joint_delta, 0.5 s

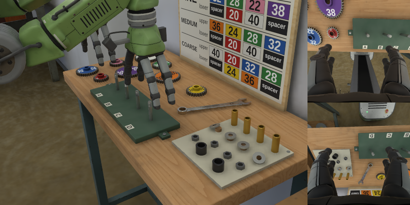R joints 8 -38 74 82 106 164 8, 388 -242 138, 0 0 -100, 0 100 0, 126, tips 18 -74 147, 18 74 147, -18 74 147, -18 -74 147. L joints -23 -43 88 67 121 147 -126, 380 70 138, 0 0 -100, 0 -100 0, 126, tips 18 74 147, 18 -74 147, -18 -74 147, -18 74 147. Torso joints 788. Base. Camera 92 -864 466, 39 79 -47, 88 -47 -7

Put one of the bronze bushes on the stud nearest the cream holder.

R506548506434538459491472t500516500i500480500m500480500r500520500 L500505490502506493505500 T504 B500500500
